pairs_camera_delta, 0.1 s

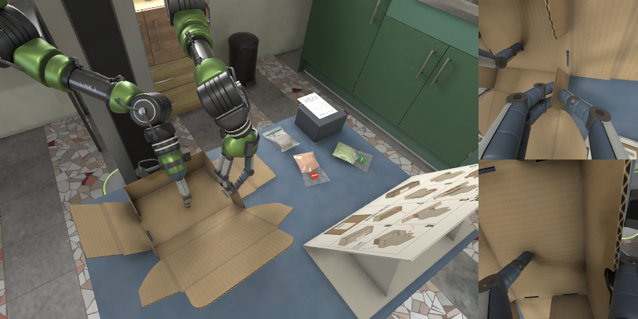R -162 81 739, -1 66 75, -52 -65 56, 87, tips 0 -49 145, 12 54 146, -12 54 146. L -16 66 682, -17 90 41, 86 -7 51, 0, tips 0 8 146, 12 -9 147, -12 -6 147. Base. Camera 640, 3 -64 -77

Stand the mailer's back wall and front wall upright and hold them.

R: position x=-1 y=+7 z=+7 rotation rx=-0.2 ry=+0.3 rz=+0.7 grip=-15 thumb thumb_x=+0 thumb_y=-1 thumb_z=+0 index index_x=+0 index_y=-6 index_z=+1 middle middle_x=+0 middle_y=-6 middle_z=+1 | L: position x=-14 y=-8 z=+27 rotation rx=-5.4 ry=-0.2 rz=+1.9 thumb thumb_x=+0 thumb_y=-13 thumb_z=-6 index index_x=+0 index_y=+9 index_z=-4 middle middle_x=+0 middle_y=+12 middle_z=-6 | base forward=+0 left=+0 turn_left=+0.0
